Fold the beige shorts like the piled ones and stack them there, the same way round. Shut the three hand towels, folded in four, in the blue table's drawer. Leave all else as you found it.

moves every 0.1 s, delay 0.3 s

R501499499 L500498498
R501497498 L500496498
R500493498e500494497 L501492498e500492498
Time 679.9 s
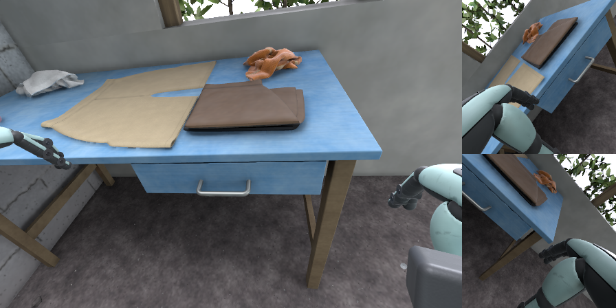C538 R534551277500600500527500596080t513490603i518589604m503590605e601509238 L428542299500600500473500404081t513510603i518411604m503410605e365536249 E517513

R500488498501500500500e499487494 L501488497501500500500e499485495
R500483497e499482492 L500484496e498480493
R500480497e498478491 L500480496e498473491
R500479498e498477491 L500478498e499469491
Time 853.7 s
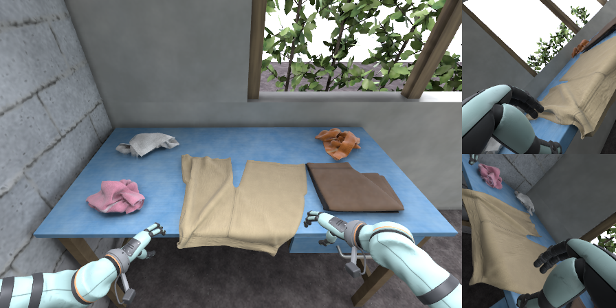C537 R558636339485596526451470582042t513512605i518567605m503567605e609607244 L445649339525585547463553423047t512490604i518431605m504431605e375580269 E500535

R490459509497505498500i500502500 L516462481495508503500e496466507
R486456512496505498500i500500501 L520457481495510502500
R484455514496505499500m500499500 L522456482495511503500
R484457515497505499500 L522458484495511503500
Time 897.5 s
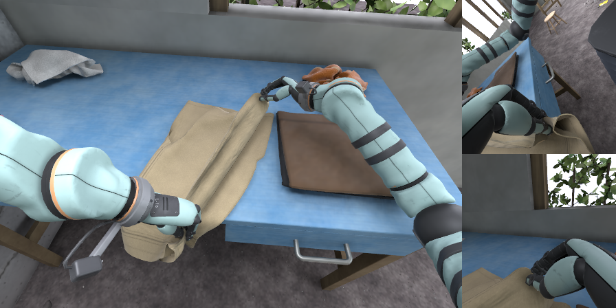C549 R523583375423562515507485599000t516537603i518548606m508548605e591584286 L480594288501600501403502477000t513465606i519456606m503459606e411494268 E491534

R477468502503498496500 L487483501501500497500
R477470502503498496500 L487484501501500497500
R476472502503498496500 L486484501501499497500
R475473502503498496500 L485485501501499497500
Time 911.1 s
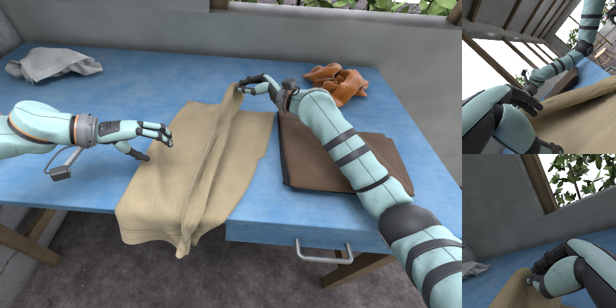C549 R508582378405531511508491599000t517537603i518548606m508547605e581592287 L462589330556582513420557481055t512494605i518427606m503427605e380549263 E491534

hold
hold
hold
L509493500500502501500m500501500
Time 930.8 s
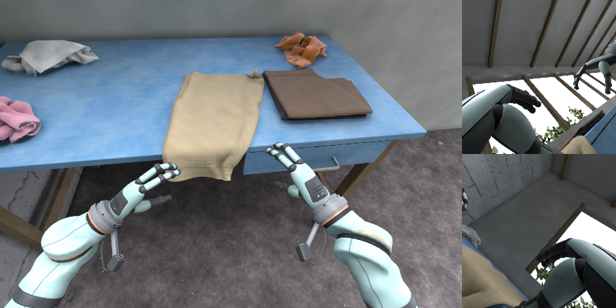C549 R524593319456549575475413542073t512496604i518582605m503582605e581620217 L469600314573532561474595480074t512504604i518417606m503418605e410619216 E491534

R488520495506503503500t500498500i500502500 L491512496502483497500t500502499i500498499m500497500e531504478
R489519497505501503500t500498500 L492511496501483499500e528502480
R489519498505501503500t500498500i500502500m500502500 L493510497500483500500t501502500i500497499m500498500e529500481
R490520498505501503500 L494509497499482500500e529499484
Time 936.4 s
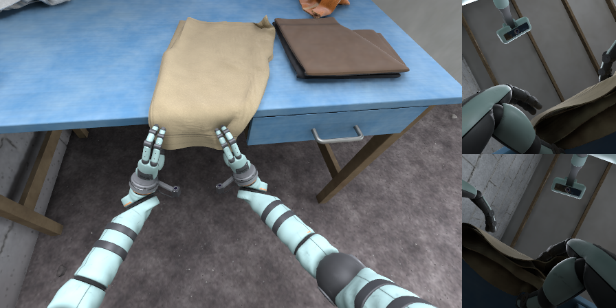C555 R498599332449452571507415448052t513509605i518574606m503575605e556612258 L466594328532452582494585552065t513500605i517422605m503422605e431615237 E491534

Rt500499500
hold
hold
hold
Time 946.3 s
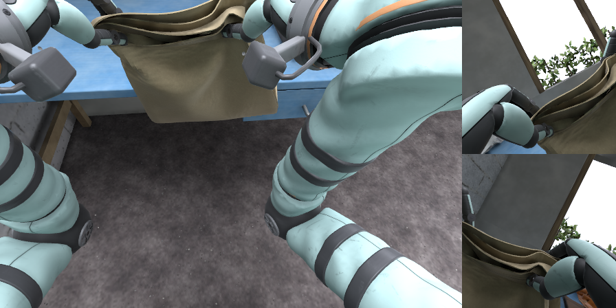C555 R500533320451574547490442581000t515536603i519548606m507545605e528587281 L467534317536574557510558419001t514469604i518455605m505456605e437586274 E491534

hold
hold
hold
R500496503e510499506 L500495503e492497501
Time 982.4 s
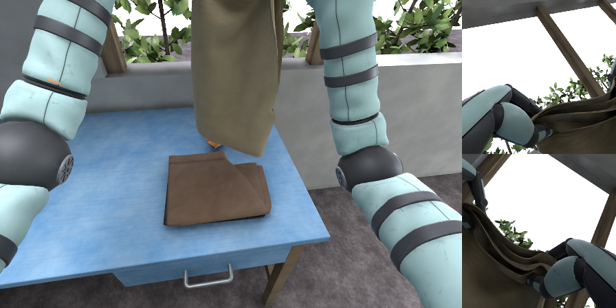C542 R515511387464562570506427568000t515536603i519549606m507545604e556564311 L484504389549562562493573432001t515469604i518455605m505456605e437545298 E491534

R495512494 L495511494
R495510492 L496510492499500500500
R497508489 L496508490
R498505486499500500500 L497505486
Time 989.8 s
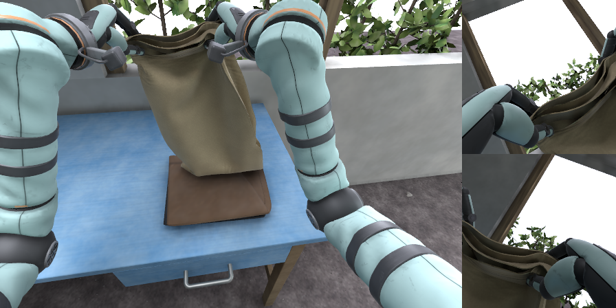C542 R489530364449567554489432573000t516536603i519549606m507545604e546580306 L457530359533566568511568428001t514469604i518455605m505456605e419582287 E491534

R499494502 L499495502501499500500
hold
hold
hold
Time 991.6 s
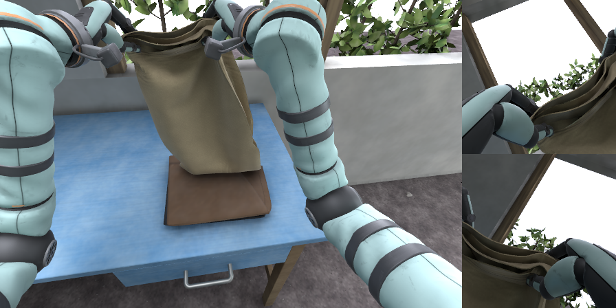C542 R488530361449566555489432572000t516536603i519549606m507545604e545582305 L457530357532566568511569428001t514469604i518455605m505456605e419583287 E491534

R504506486499501499500e508505499 L503506487499501500500
R503507486498501499500e508504498 L503506487498501500500
R503507486498500500500e507505498 L503506486498501500500
R503507486498500500500 L503506486498500500500
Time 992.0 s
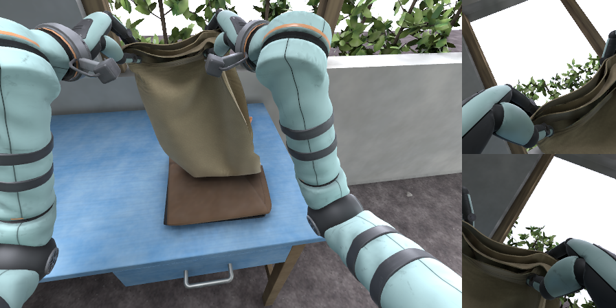C542 R489533356450567555490432573000t516536603i519549606m507545604e547585303 L458534351533567567510568427001t514469604i518455605m505456605e419586285 E491534

R503507486498500499500 L503507487498500500500
R503507487498500499500 L503507487498500500500
R503508487498500500500 L503507487498500499500
R503508487498500500500 L503508487498500499500
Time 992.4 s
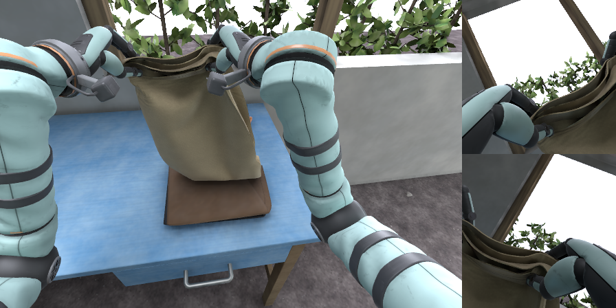C542 R490537350451569553490435575000t516536603i519549606m507545604e548588302 L459537346534568565510566425001t514469604i518455605m505456605e420589283 E491534

R503507487497500500500e506505497 L503508487497500500500
R503508487e508504498 L503508487
R503508487498499499500e505506496 L503508487498500500500
R503508488498499499500e507505497 L503509488498500500500
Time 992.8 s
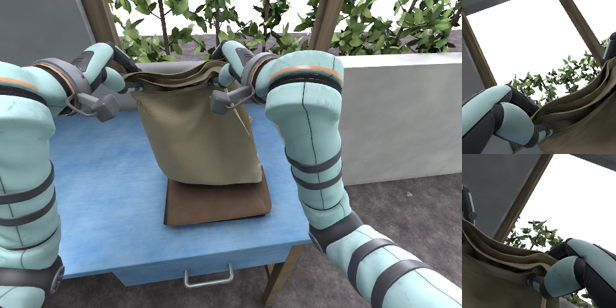C542 R492542345451570551490437577000t516536603i519549606m507545604e549592300 L460542341534570562511563423001t514469604i518455605m505456605e421593281 E491534

R502506490498500499500e507503498 L502506490498501500500
R502504493 L502504493
L501501496
hold
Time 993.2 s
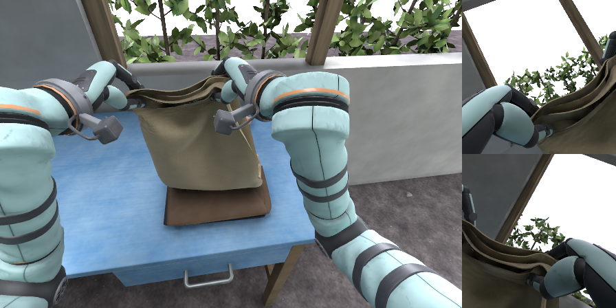C542 R493546340451572549489439579000t516536603i519549606m507545604e552594298 L461546336535572560510561421001t514469604i518455605m505456605e421597279 E491534

R500498499
hold
hold
hold
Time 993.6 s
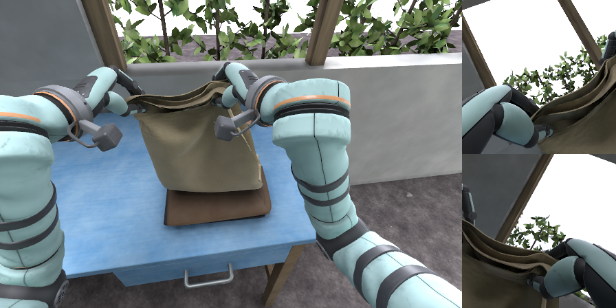C542 R493547340451573549489440579000t516536603i519549606m507545604e552595298 L461547335535572560510560421001t514469604i518455605m505456605e421597278 E491534

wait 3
R501500496 L501501496499500500500
R502503493499500500500 L502504493
R502506491498500500500 L502506491499500500500
R502508489498500500500 L502508489498500500500
R503509489498500500500 L503509489497500499500
R503509490498500500500 L503509490
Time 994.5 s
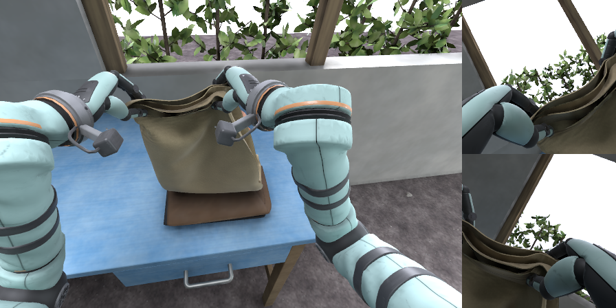C542 R493549337451573548489441580000t516536603i519549606m507545604e551596297 L461549333535573559510559420001t514469604i518455605m505456605e422599277 E491534

R502510491497500499500 L502510491498500500500
R502510492497500499500 L502511492497500500500
R502511493 L502511493497500500500
R502511494498500500500 L502511494498500500500
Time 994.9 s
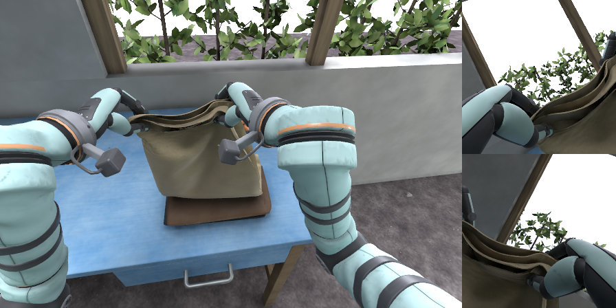C542 R494554334451575545489444582000t516536603i519549606m507545604e551600293 L462554329535575556511557418001t514469604i518455605m505456605e423603274 E491534

R502511494497500499500 L502511495498500500500
R502511495497500499500 L502512495497500500500
R502512495 L501513495497500499500
R502513496498500500500 L501512496498500499500
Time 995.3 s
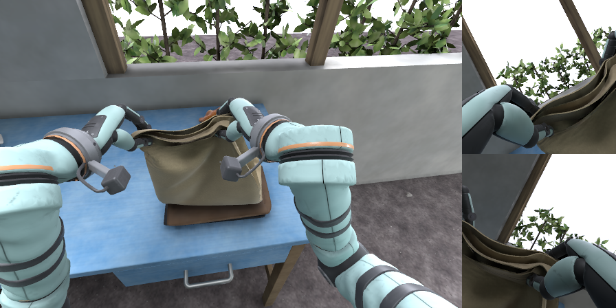C542 R495560331452577542489447584000t516536603i519549606m507545604e553604290 L463560327535576554511554416001t514469604i518455605m505456605e423606270 E491534

R502513497497500500500 L502512497498500500500
R501512497 L502512497497500500500
R501509498498500499500e508503497 L501510498
R501506498 L501506499499500500500
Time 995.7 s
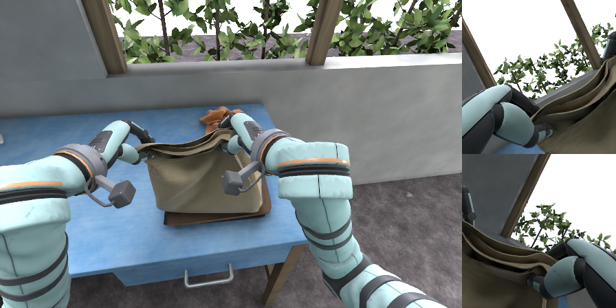C542 R495566330452578540489450586000t516536603i519549606m507545604e555608286 L464566326536578551511550414001t514469604i518455605m505456605e422610266 E491534

L500502499
hold
hold
hold
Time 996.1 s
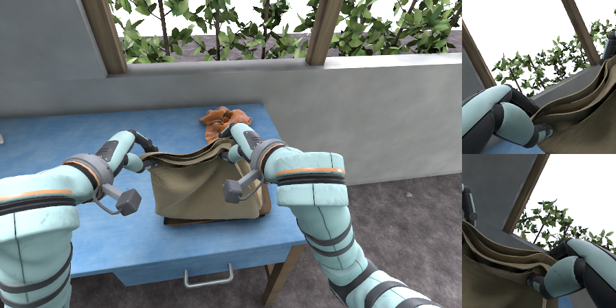C542 R495570329453579538488451587000t516536603i519549606m507545604e558609284 L464570325536579549512548413001t514469604i518455605m505456605e422612263 E491534

hold
R499501502499500500500 L499501501499500500500
R498505504498500500500 L497505504498500500500
R496508506497500500500 L496509507497500499500
R495510509497500499500 L495511508497500499500
R495512510496500499500 L494511509497500499500
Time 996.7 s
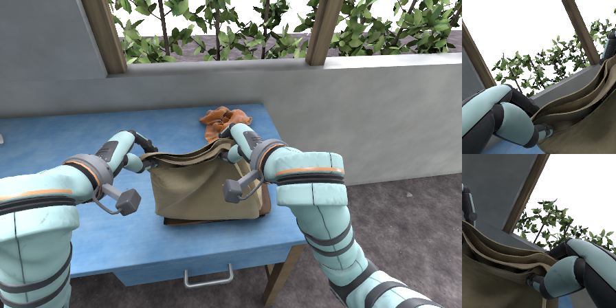C542 R495571330453580537488452587000t516536603i519549606m507545604e558610284 L463571326536580548511548413001t514469604i518455605m505456605e421612263 E491534

R495512509496500500500 L494512510496500499500
R495512509496500500500 L495512510496500500500
R496512510496500499500 L496511510496500500500
R497511511496500499500 L497511511496500499500
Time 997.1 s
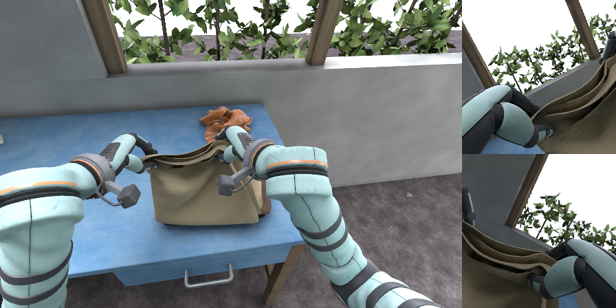C542 R493576334453582533488458590000t516536603i519549606m507545604e559610284 L461576330537582544512543410001t514469604i518456605m505456605e419613261 E491534

R498511511496500500500 L498511511496500499500
R498511511497500500500 L498511511497500500500
R498511511497500499500 L498511511497500500500
R498511511496500499500 L498511511496500499500
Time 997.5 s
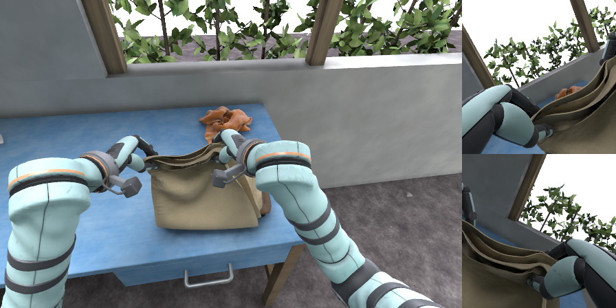C542 R491582340454585527488464592000t516536603i519548606m507545604e559610284 L459583335538584539512537408001t514469604i518456605m505456605e418612260 E491534

R498511511496500500500 L498511511496499499500
R498510512497500500500 L498511511496499500500
R499510512497500500500 L498511512497500500500
R499511512496500500500 L498511512497500499500
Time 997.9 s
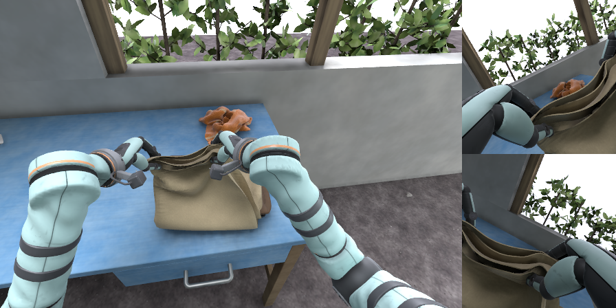C542 R490588345455586522487469594000t516536603i519548606m507545604e559609285 L458588341539586534512531406001t514469604i518456605m505456605e418612261 E491534

R498511512496500499500 L498510512496500499500
R498510512497500499500 L498510512496500500500
R498510512497500500500 L498510512497500500500
R499510512496500500500 L498511512497500499500
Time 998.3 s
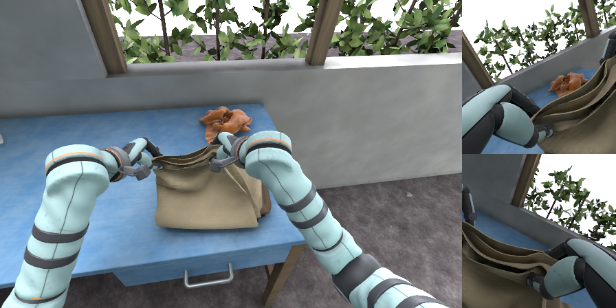C542 R489594351455588517487475596000t516536603i519548606m507545604e559608286 L458594346539587529513526404001t514469604i518456605m505456605e418611262 E491534

R499510511496500499500 L498510511496500499500
R499507509 L498507509
R499503505499501500500 L499503506499500500500
R500501502 L500501502
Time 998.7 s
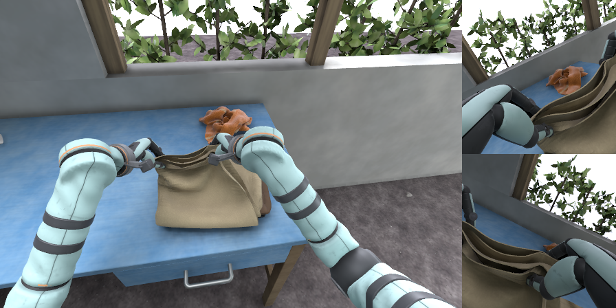C542 R489600356456589511486481597000t516536603i519548606m507545604e558606288 L457600352540589523513520403001t514469604i518456605m505456605e418609265 E491534

L500499499
R501498499500500500500
hold
R500498499
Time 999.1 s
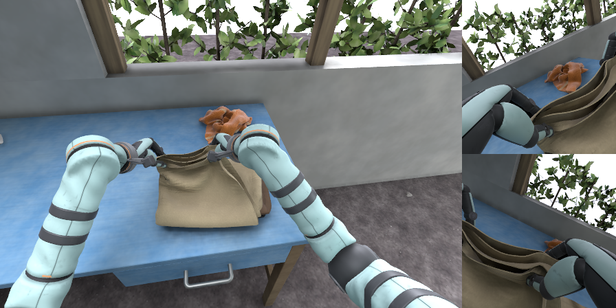C542 R488602359456589510487483598000t516536603i519548606m507545604e558606288 L456602355540589521513518402001t514469604i518456605m505456605e418609265 E491534

R500499500 L500499500499500500500
R500501502499500500500 L500501502
R500503504498500500500 L500504505498500500500
R500506507497500500500 L500506508497500500500
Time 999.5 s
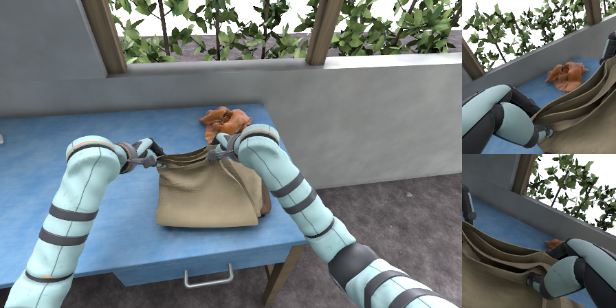C542 R488602359456589510487483598000t516536603i519548606m507545604e558606289 L456602355540589521513517402001t514469604i518456605m505456605e418609266 E491534

R500508510496500499500 L499508510496500499500
R499508511496500499500 L499508510496500499500
R499508510496500500500 L499508510496499500500
R500508510496500500500 L500508510496499500500
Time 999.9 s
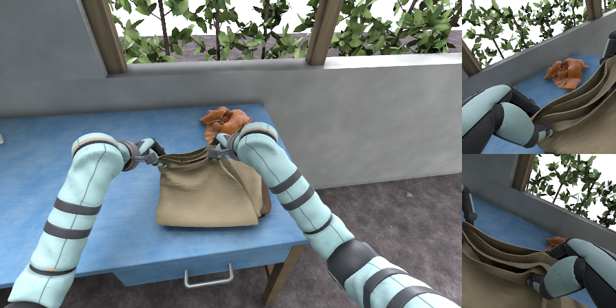C542 R488605362457590507487486598000t516536603i519548606m507545604e557605290 L456605358540590518513514402001t514469604i518456605m505456605e419608267 E491534

R500508510496500499500 L500508510497500499500
R499508510497500499500 L500507510497500499500
R499508510497500499500 L499507510496500500500
R499507510496500500500 L499508510496500500500
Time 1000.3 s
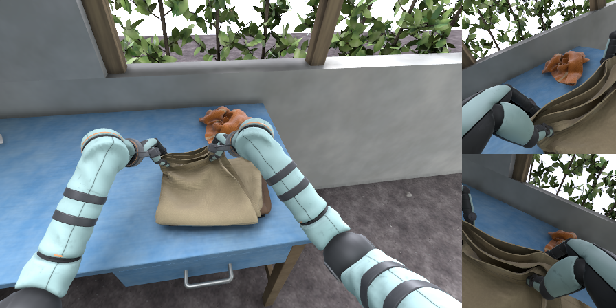C542 R488610367458591500486494599000t516536603i519548606m507545604e555601293 L456610363541590511513507401001t514469604i518456605m505456605e420604271 E491534

R500507511496501500500 L499508511496500499500
R500507511496501499500 L499507511496500499500
R499508511495500499500 L499507510496500500500
R499507510495500499500 L499507511495500500500
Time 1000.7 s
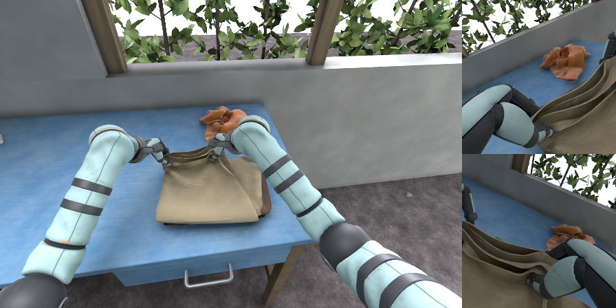C542 R487614372458591494487500599000t516536603i519548606m507545604e553598296 L456614368542590505513500401001t514469604i518456605m505456605e422601275 E491534

R500507511496500499500 L499508511495500499500
R500507511496500499500 L499507511495499499500
R500507511495500499500 L499507510495499500500
R499507511495500499500 L499507511496500500500
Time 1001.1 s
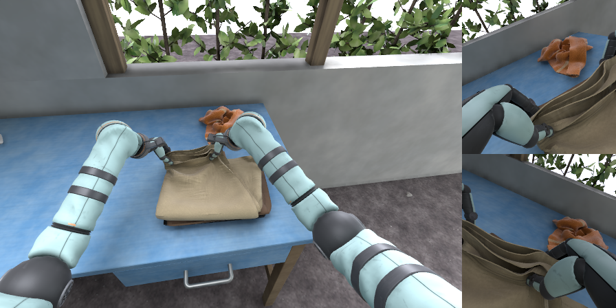C542 R487619377459591487487508599000t516536603i519548606m507545604e549592299 L455619373543590498513492401001t514469604i518456605m505456605e424595280 E491534

R499506510496501500500 L499506510496500499500
R500504507497501500500 L499503507497500500500
R500502503498500499500 L500501503498500500500
R500500500500500499500 L501500500
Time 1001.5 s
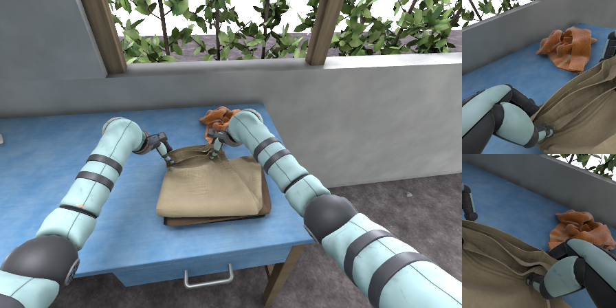C542 R487622383460589480487516598000t516536603i519548606m507545604e544584303 L455622378544589491513484402001t514469604i518456605m505456605e427588286 E491534

hold
hold
R501498501i497471484 L500499501t505460475
R500498503t502528483i497475487m498490494 L500499503t504465481i498523487m499510494
